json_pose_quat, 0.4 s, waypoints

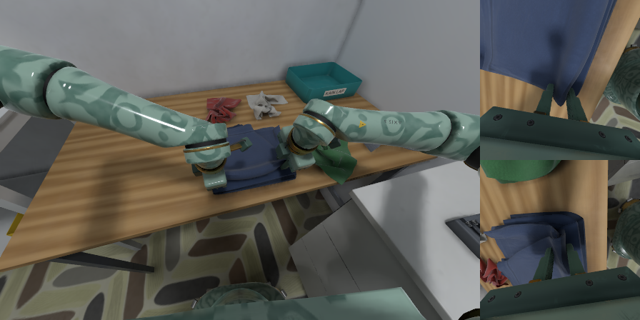R 488 -167 846, 29 6 -95, -94 -19 -30, 25. L 452 43 849, 30 4 -95, -94 -16 -30, 25. Base. Head -5 52. Camera 195 -7 1245, 61 -5 -79, -9 -100 0
{"right": {"position": [0.488, -0.167, 0.846], "rotation": [0.117, -0.764, 0.627, -0.095], "gripper": 0.025}, "left": {"position": [0.452, 0.043, 0.849], "rotation": [0.114, -0.756, 0.637, -0.101], "gripper": 0.025}, "base": [0.000, 0.000, 0.000], "head": [-0.087, 0.907]}

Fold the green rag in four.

{"right": {"position": [0.481, -0.168, 0.849], "rotation": [0.082, -0.769, 0.630, -0.070], "gripper": 0.050}, "left": {"position": [0.445, 0.043, 0.850], "rotation": [0.081, -0.760, 0.641, -0.071], "gripper": 0.050}}
